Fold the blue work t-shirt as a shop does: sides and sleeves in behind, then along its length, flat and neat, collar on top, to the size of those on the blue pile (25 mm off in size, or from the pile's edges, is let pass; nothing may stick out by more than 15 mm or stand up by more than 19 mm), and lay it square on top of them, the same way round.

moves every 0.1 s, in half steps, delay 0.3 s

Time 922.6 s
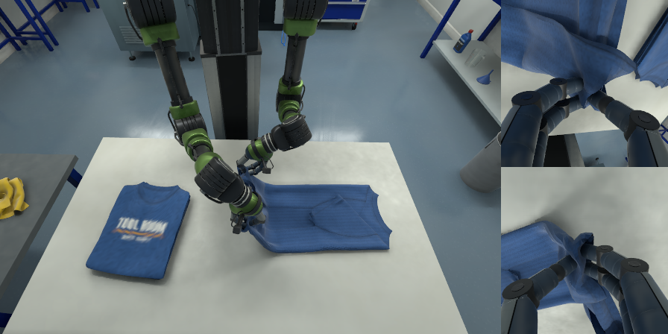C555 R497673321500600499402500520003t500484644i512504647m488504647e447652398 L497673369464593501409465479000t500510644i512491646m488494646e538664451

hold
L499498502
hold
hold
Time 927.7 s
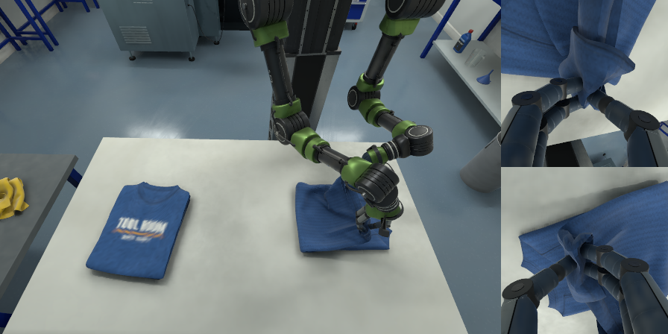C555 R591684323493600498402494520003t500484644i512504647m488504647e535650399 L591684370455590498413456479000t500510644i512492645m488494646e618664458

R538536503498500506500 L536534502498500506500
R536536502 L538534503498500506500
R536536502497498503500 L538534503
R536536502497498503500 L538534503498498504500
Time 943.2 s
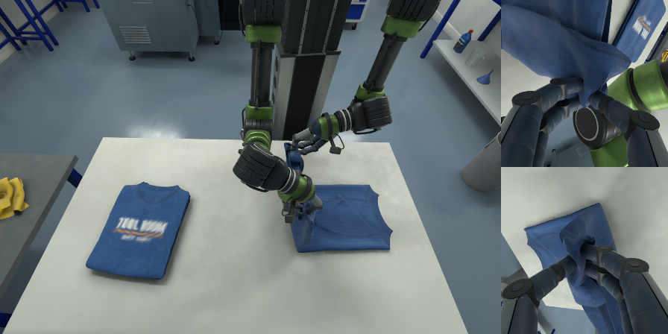C555 R535652321531595499407530520002t500485644i512503646m488504647e506652396 L535644370439579501423440479000t500510644i512492645m488495646e611662436

R521538502499500506500 L525542502
R527542503499500508500 L532546503
R532544503501500509500 L536548502
R536542502500500511500 L540550504498500499500
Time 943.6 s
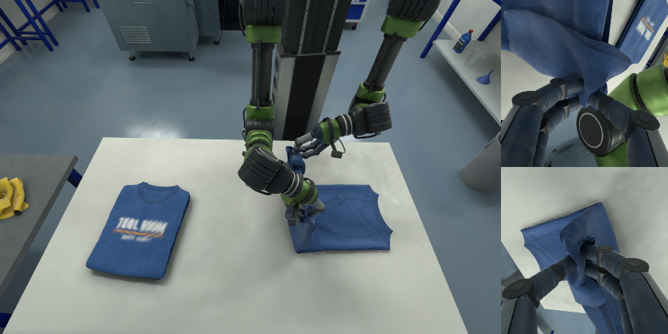C555 R537657321529596499406528520002t500485644i512503646m488504647e507653398 L537649369439579501423440479000t500510644i512492645m488495646e613662439

R538542503499500513500 L542550503
R542542503498500514500 L547548503499500497500
R546542505497500516500 L549546502499498497500
R549540504497500516500 L553544503499498497500
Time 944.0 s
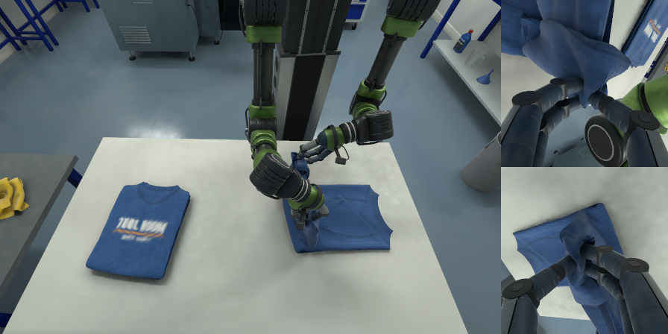C555 R542664321524597500405523519002t500485644i512503646m488504647e509654400 L543657369439579501423440479000t500510644i512492645m488495646e615663444

R551538503498500514500 L553544503499498497500
R551536503498500514500 L555542504
R551536503500502515500 L556542502497500497500
R553536503500502515500 L558540503
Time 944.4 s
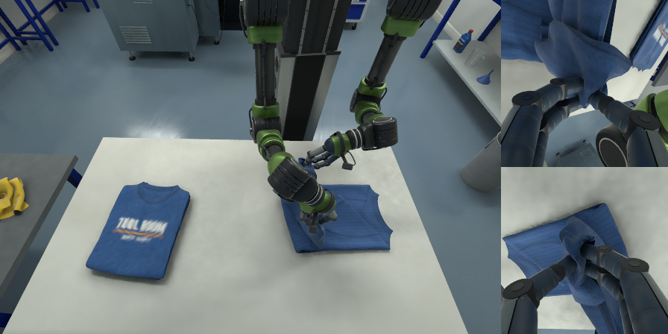C555 R549670321515599499403515519002t500485644i512503646m488504647e513655402 L550664369440580500422441479000t500510644i512492645m488495646e618664450

R554536501500500515500 L558540503497500497500
R556534502498500514500 L558540503
R554534501498500514500 L558542503500498496500
R553536503498500514500 L556542502
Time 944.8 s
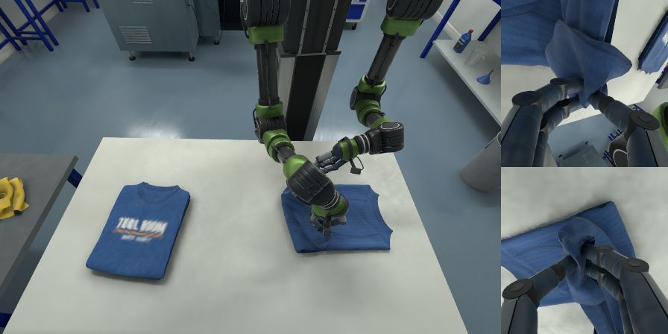C555 R557676321507600499402507520002t500485644i512504646m488504647e517655403 L559671370441580499421442480000t500510644i512492645m488495646e619664454

R551536503498500514500 L556542502
R550538504498500514500 L553542503499500497500
R550538504497500516500 L553544503497500497500
R550538504499500517500 L553544503
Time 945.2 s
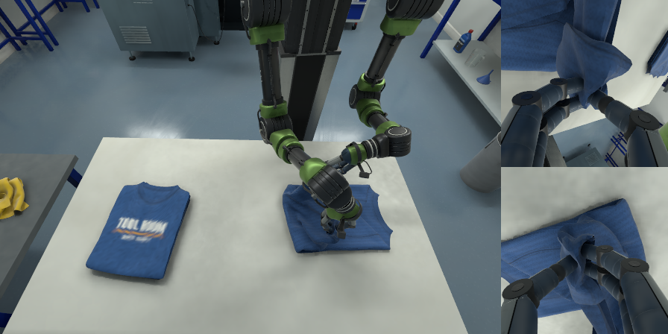C555 R565682321499600499402500520002t500485644i512504646m488504647e521655403 L568677370442581499421443479000t500510644i512492645m488495646e619664458

R549538502499500517500 L553544503497498497500
R549538502500500515500 L553544503
R549538504498500514500 L551544503
R549538504498500514500 L551544503499500497500
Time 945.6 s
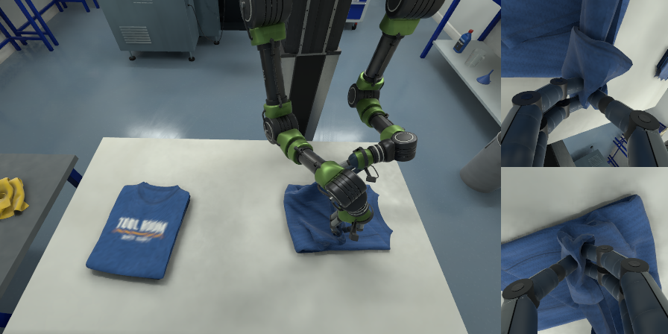C555 R572688321490600498402491520002t500485644i512504647m488504647e526654402 L577684370443582498420443480000t500510644i512492645m488495646e618663460

R549538504498500514500 L551544503499500497500
R549538504498500514500 L551544503
R549538504500500515500 L551544503499498497500
R549538504499500517500 L551544503
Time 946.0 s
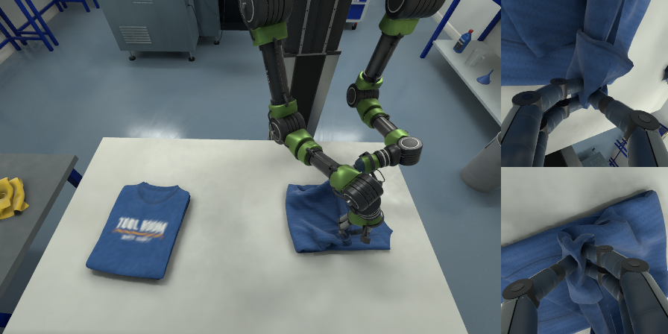C555 R580694321482598498403483520002t500485644i512504647m488504647e531652401 L585691370443582497420444479000t500510644i512492645m488495646e617663461

R549536504500500515500 L551544503497498497500
R547534503498498514500 L549542504
R540532502499500513500 L544538504
R536528502497500512500 L538532503499500497500
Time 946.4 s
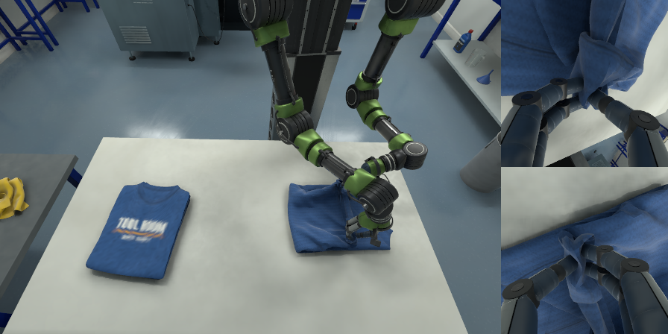C555 R587701322473596498405474520002t500485644i512504647m488504647e537649398 L593698370444583496420444479000t500510644i512492645m488495646e617663460

R532524503498500510500 L532528503
R525520502 L525524502499500497500
R519516502499500506500 L521518502
R514510502 L514514502
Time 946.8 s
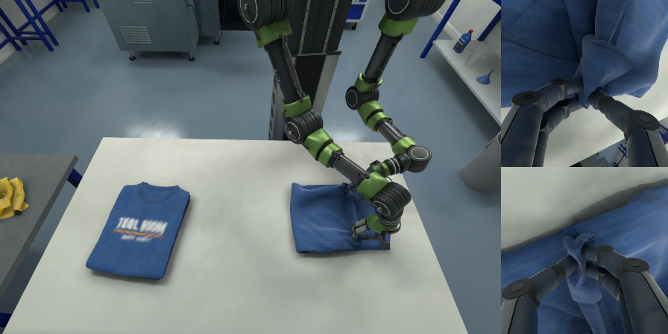C555 R594706322466594498408467520002t500485644i512504647m488504647e543645396 L600704370445583495419445479000t500510644i512492645m488495646e617664459

R510506502 L510508502
hold
hold
hold
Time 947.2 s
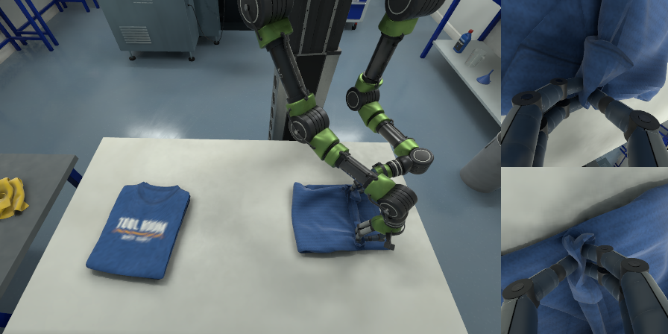C555 R597708322463593497409464520002t500485644i512504647m488504647e547641394 L603707370445583494419445480000t500510644i512492645m488495646e617664458

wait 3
R495498502 L497500501
hold
hold
L497498501
hold
